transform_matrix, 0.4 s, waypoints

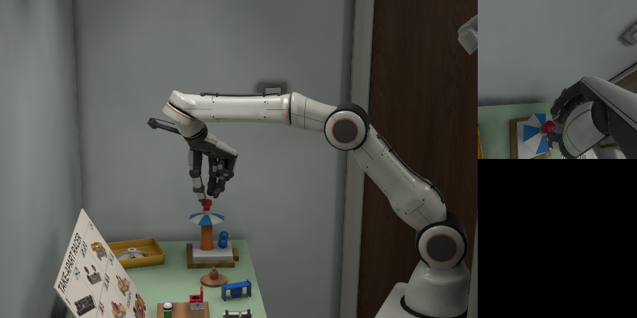R 699 0 955, 0 1 -100, -16 -99 -1, 31, tips 19 40 176, 34 97 178, 8 88 176, -14 60 81, -31 58 73. Camera -198 1708 1581, 41 -87 -26, -90 -43 1
matrix: 0.987 -0.159 0.002 0.699 -0.159 -0.987 0.012 0.000 0.000 -0.012 -1.000 0.955; gripper: 0.031; thumb: 0.019 0.040 0.176; index: 0.034 0.097 0.178; middle: 0.008 0.088 0.176; ring: -0.014 0.060 0.081; little: -0.031 0.058 0.073

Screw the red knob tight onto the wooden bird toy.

matrix: 0.977 -0.106 0.186 0.659 -0.110 -0.994 0.014 0.021 0.183 -0.034 -0.983 1.022; gripper: 0.061; thumb: 0.021 0.026 0.176; index: 0.033 0.107 0.178; middle: 0.009 0.108 0.178; ring: -0.014 0.056 0.091; little: -0.030 0.054 0.082
